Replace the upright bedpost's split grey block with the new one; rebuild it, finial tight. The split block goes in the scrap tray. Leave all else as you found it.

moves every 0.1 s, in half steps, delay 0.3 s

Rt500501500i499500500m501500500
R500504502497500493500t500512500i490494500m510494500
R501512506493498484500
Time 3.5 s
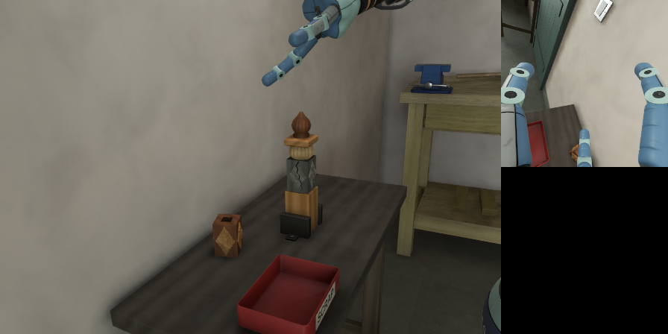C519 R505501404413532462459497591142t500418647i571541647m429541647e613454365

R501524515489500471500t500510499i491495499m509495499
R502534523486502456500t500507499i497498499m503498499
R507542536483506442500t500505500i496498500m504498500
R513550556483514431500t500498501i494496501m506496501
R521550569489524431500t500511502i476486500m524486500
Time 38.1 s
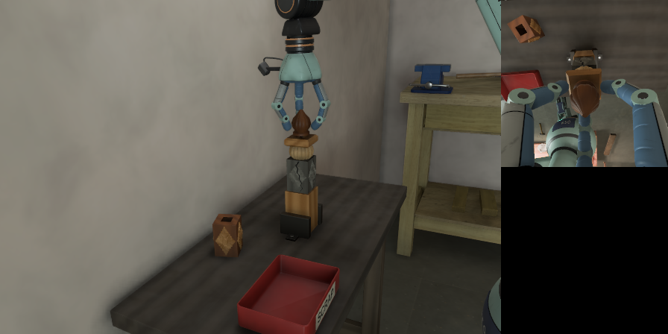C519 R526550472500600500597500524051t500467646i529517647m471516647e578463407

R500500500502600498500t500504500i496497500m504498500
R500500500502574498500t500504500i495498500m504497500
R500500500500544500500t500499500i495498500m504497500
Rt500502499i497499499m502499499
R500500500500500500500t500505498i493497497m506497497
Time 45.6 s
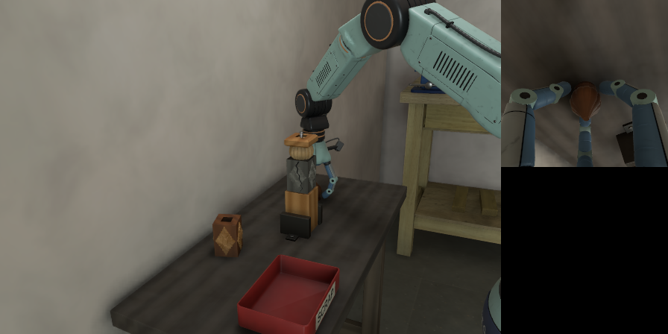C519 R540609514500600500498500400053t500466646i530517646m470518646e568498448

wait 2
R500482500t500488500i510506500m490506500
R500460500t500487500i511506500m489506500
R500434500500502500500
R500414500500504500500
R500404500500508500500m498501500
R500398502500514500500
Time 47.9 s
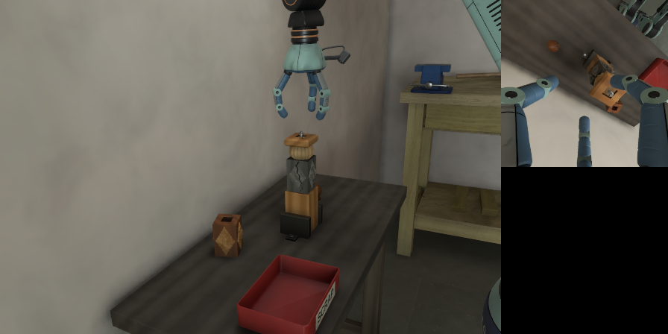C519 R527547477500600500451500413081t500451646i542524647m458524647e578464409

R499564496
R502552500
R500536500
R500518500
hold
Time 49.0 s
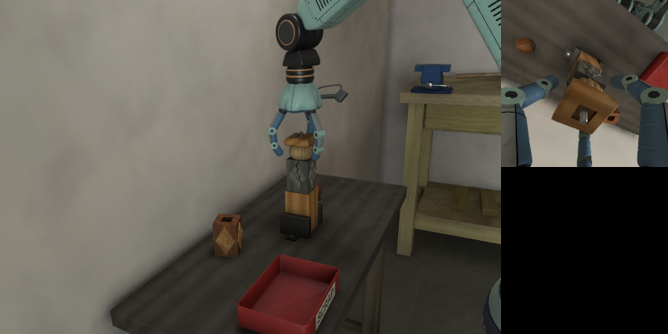C519 R526565472500600500449500414076t500455647i540523647m460523647e575465410

Rt500506499i492496498m508496498
R500502500t500511497i487492495m512493495
Rt500514496i484490494m516490494
hold
Rm514491495
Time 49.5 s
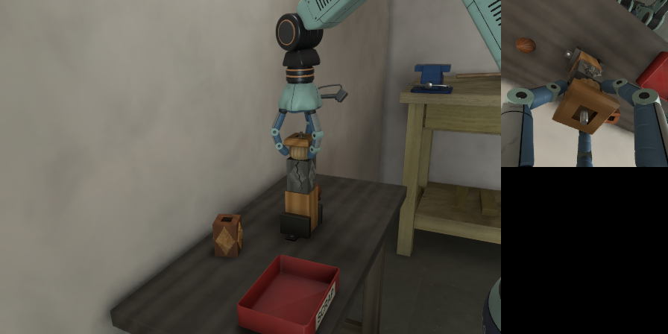C519 R526565472500600500449500414051t500466646i529517646m471517646e575465410

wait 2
R500482500
R500462500
R500444500
R502436500
R505432503
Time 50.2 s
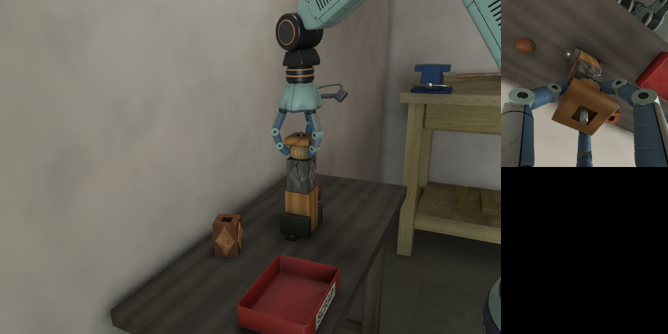C519 R526561472500600500449500414051t500467646i529517646m472516646e576464409

R515438509498502500500
R538454524498508500500
R564476537500512500500
R580494547500514500500
R586508548500516500500
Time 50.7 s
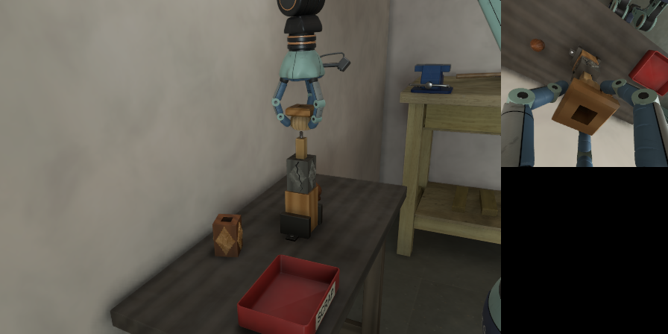C519 R530545474500600500447500415051t500467646i529517646m472516646e580462406

R584526547500518498500
R579542544500520498500
R566564538500520498500
R551580529500520500500
R533590519502518500500
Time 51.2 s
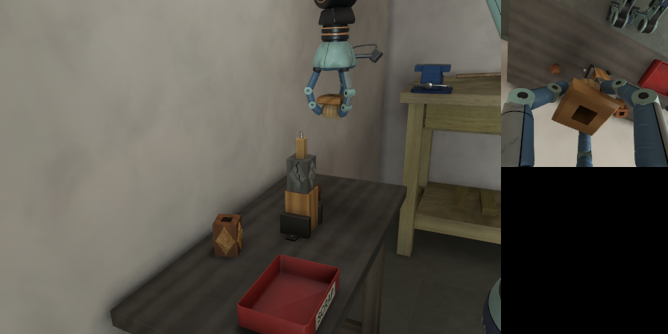C519 R551547485500600500435499424051t500467646i529517646m472516646e584462410

R518598512502516498500
R507600505500514498500
R502600500500514500500i486490495
R500600498502514500500
R500600498502514500500
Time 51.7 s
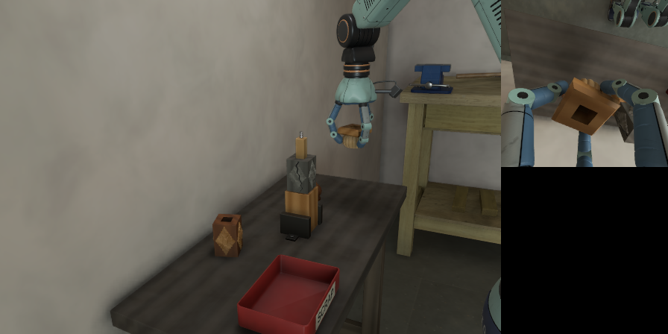C519 R561572492500600500423500436051t500467646i529517646m472516646e582467421

R500594500500514500500
R500584500500512500500
R498564500
R500548498502504500500
R500536498
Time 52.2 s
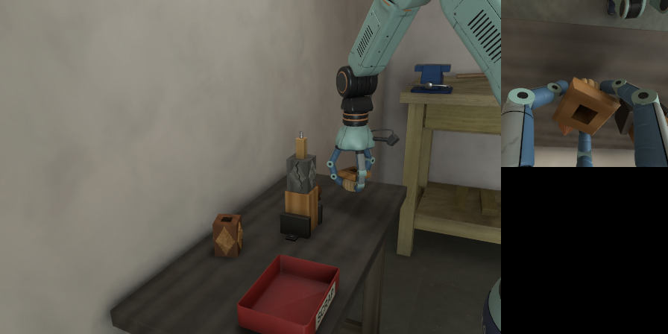C519 R561601492500600499415500448051t500466646i529516646m472516646e577477433

R500530498500500500500t500510497i490492497m510493497
R500516500t500503499i496497499m503498499
Rt500499500i501501500m499500500
Rt500497500i503502500m497502500
Rt500495500i504502500m496502500
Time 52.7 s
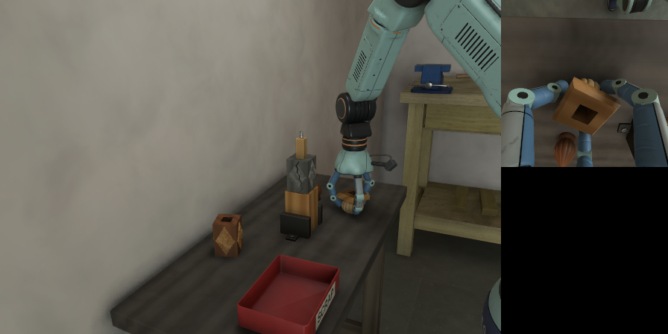C519 R561610491500600500414500449051t500467646i529516646m472516646e575481437

Rt500486500i511506500m488507500
Rt500489500
hold
Rm497502500
Rm499500501
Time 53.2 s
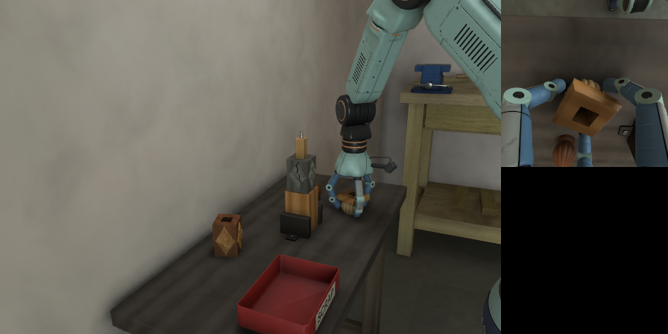C519 R561611491500600500414500449069t500456646i537521646m464521646e575481438

Rm500500501
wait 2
R500482500i500500501
R500460500
R500436500500504500500
R500416500502508502500i499500500
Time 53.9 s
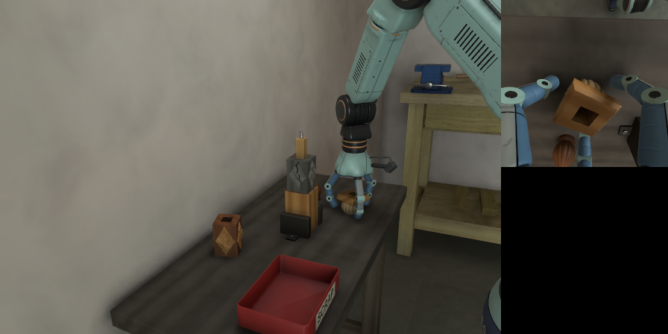C519 R561609492500600500414500449079t500452646i541523646m459524647e576480437

R500404500503518505500
R502398500503528507500
R502396500502532509500
R500400500502532509500
R496400499502532509500
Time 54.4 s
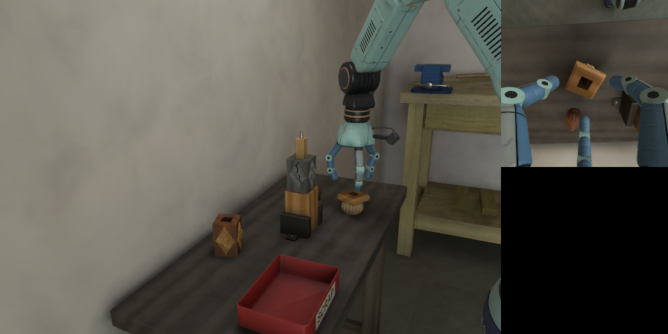C519 R561586492497600502408498461079t500452646i541524647m459524647e581469424

R493402496502532511500
R485412491500532510500
R478422487500534510500
R467434481500534510500
R460444476500534512500
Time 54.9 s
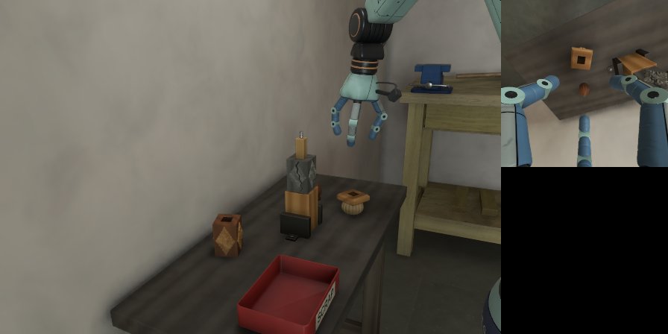C519 R560559490488599507401489491079t500452646i541524647m459524647e587461410

R449456469500532512500
R440464464498532512500
R431476460497532514500
R423488456497532514500
R420502453497532514500
